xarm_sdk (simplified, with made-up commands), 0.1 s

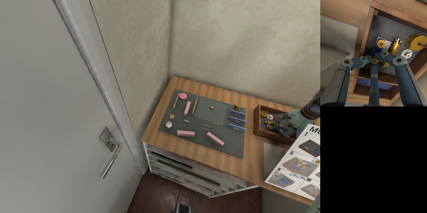R 539 -203 57, 0 0 -100, 98 -22 0, 17, tips 0 -15 145, 18 2 145, -13 10 145. Base. Camera 40 236 699, 54 20 -82, 36 -93 0
arm.set_servo_cartesian([538.8, -203.5, 57.5, -180.0, 0.2, 77.3])
arm.set_gripper_position(100)
arm.move_thumb(0.0, -14.6, 144.8)
arm.move_index(17.9, 1.6, 144.7)
arm.move_middle(-13.0, 10.2, 145.4)
base.move(0.0, 0.0, 0.0)

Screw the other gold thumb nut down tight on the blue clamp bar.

arm.set_servo_cartesian([538.8, -203.5, 54.5, -180.0, 0.2, 89.3])
arm.set_gripper_position(73)
arm.move_thumb(0.0, -13.5, 146.8)
arm.move_index(13.0, 7.4, 146.7)
arm.move_middle(-11.7, 7.2, 146.4)
base.move(0.0, 0.1, 0.0)
